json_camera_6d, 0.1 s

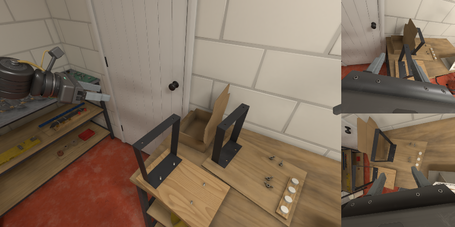R 446 5 399, -9 39 91, 92 38 -7, 70. L -225 -67 534, 67 6 74, 64 47 -61, 70. Base. Camera 726, 0 -80 -60
{"right": {"position": [0.446, 0.005, 0.399], "rotation": [0.376, -0.837, 0.398, 0.922, 0.381, -0.068], "gripper": 0.070}, "left": {"position": [-0.225, -0.067, 0.534], "rotation": [0.385, -0.883, -0.270, 0.637, 0.466, -0.614], "gripper": 0.070}, "base": [0.000, 0.000, 0.000]}

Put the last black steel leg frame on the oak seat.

{"right": {"position": [0.446, 0.005, 0.398], "rotation": [0.375, -0.837, 0.398, 0.922, 0.381, -0.068], "gripper": 0.070}, "left": {"position": [-0.225, -0.067, 0.534], "rotation": [0.385, -0.883, -0.270, 0.637, 0.466, -0.614], "gripper": 0.070}, "base": [0.001, 0.000, 0.001]}
